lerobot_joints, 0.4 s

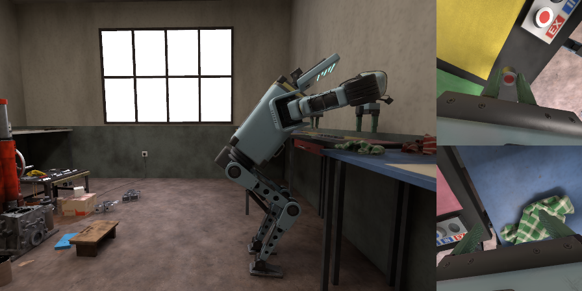R joints 145 63 -89 124 -73 99 -117, 427 -279 880, 0 0 -100, 0 -100 0, 110. L joints 130 71 -69 130 106 -107 -10, 393 315 877, 0 0 -100, -95 -31 0, 29. Torso joints 236. Base. Camera -177 -1365 921, -9 99 -11, 100 9 0
{"right_j1.pos": 145.4, "right_j2.pos": 62.8, "right_j3.pos": -89.0, "right_j4.pos": 124.1, "right_j5.pos": -73.3, "right_j6.pos": 99.5, "right_j7.pos": -117.2, "right_grip.pos": 100, "left_j1.pos": 129.6, "left_j2.pos": 71.1, "left_j3.pos": -69.3, "left_j4.pos": 130.0, "left_j5.pos": 105.7, "left_j6.pos": -106.6, "left_j7.pos": -10.4, "left_grip.pos": 26, "t1.pos": 236.2, "forward.pos": 0.0, "left.pos": 0.0, "turn_left.pos": 0.0}

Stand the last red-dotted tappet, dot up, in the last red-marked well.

{"right_j1.pos": 145.9, "right_j2.pos": 63.2, "right_j3.pos": -88.7, "right_j4.pos": 123.5, "right_j5.pos": -72.9, "right_j6.pos": 100.2, "right_j7.pos": -118.0, "right_grip.pos": 100, "left_j1.pos": 134.0, "left_j2.pos": 55.6, "left_j3.pos": -74.0, "left_j4.pos": 130.3, "left_j5.pos": 107.1, "left_j6.pos": -103.6, "left_j7.pos": 2.4, "left_grip.pos": 23, "t1.pos": 235.2, "forward.pos": -0.1, "left.pos": 0.2, "turn_left.pos": 0.0}
